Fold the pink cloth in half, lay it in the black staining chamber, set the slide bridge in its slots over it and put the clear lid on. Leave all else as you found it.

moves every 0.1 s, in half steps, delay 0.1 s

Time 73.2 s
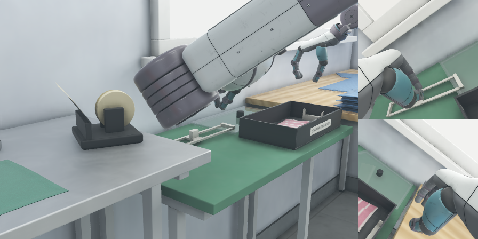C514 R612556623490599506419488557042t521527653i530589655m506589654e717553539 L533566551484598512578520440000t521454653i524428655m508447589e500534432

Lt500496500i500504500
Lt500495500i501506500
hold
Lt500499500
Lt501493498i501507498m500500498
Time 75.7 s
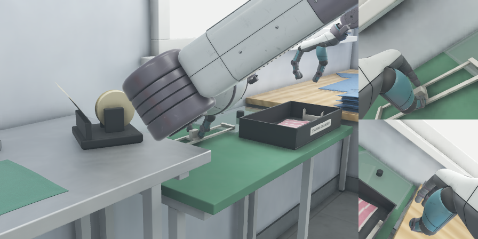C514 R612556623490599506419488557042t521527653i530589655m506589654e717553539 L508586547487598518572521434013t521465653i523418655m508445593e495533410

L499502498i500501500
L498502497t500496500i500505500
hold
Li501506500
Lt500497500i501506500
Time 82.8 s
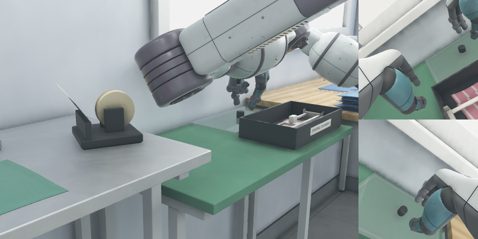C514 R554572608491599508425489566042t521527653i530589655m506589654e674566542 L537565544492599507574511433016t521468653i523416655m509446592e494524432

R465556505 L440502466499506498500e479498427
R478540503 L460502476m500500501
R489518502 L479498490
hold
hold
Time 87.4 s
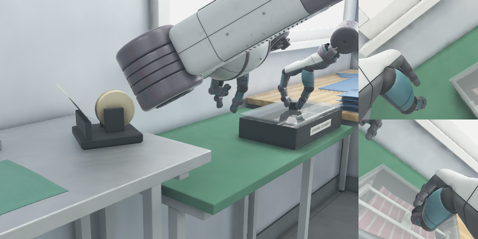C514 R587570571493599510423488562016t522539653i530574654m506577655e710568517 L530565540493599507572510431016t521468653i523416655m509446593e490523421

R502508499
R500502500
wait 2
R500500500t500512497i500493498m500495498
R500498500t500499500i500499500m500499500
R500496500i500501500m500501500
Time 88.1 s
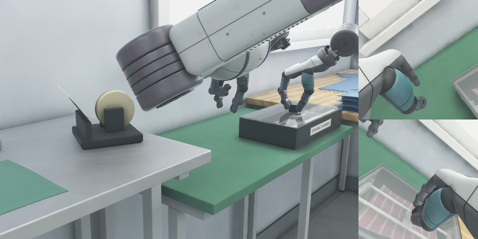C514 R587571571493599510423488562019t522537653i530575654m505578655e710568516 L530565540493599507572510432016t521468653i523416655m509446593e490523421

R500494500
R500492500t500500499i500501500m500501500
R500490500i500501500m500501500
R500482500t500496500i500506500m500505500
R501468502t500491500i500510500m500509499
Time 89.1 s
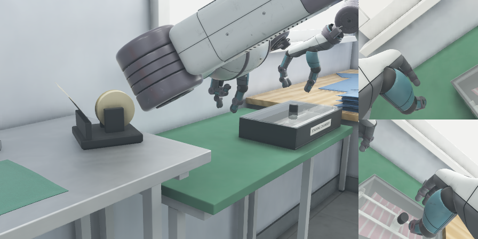C514 R592550577493599510423488562058t521519653i530597654m505597654e708564529 L530565540493599507572510431016t521468653i523416655m509446593e490523421

R519464521
R510482510
hold
hold
hold
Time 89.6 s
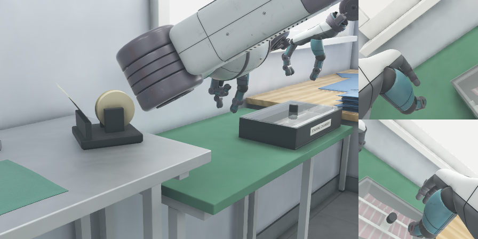C514 R594547578493599510423488562060t521518653i529598654m505598654e708562533 L530565540493599507572510432016t521468653i523416655m509446593e490523421

hold
hold
hold
hold
hold
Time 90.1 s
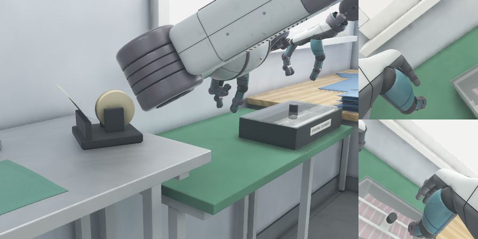C514 R594547578493599510423488562060t521518653i529598654m505598654e708562533 L530565540493599507572510431016t521468653i523416655m509446593e490523421

hold
hold
hold
hold
hold
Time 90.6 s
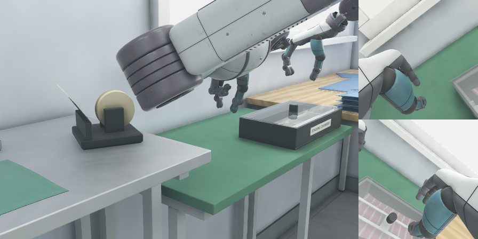C514 R594547578493599510423488562060t521518653i529598654m505598654e708562533 L530565540493599507572510431016t521468653i523416655m509446593e490523421

done
